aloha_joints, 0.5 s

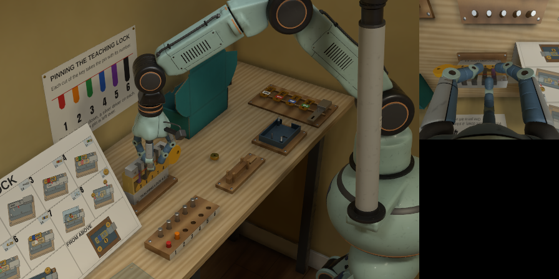R joints -43 33 82 -5 59 -16, 412 389 146, 1 1 -100, 48 88 1, 25, tips 0 -20 147, 18 10 146, -18 10 147. Torso joints 285. Base. Camera -445 1345 1101, 48 -67 -57, -81 -58 0
[-0.751, 0.580, 1.430, -0.095, 1.027, -0.276, 0.17, 0.000, -0.020, 0.147, 0.018, 0.010, 0.146, -0.018, 0.010, 0.147, 0.285, 0.000, 0.000, 0.000]

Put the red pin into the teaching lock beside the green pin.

[-0.859, 0.587, 1.462, -0.109, 0.998, -0.157, 0.18, 0.000, -0.021, 0.147, 0.018, 0.010, 0.147, -0.018, 0.010, 0.147, 0.285, 0.000, 0.000, 0.000]
